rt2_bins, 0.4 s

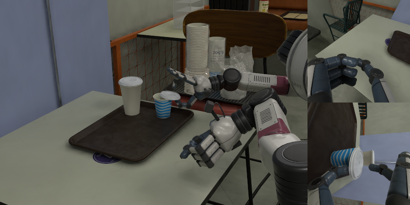R 434 -589 92, 98 -10 -17, 17 -2 99, 44, tips 0 -32 129, 23 98 133, 0 30 130, -23 96 135. L 568 -60 138, 82 -21 -53, -25 -97 0, 0, tips 0 0 145, 23 -11 108, 0 -11 108, -23 -11 108. Camera 870 786 648, -23 -90 -38, -96 26 -3

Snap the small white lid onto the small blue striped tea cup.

0 125 128 128 128 128 128 165 128 128 128 128 129 126 128 128 128 128 128 128 128 128 128 128 128 128 255 128 128 128 128 128 128 128 128 128 128 128 128
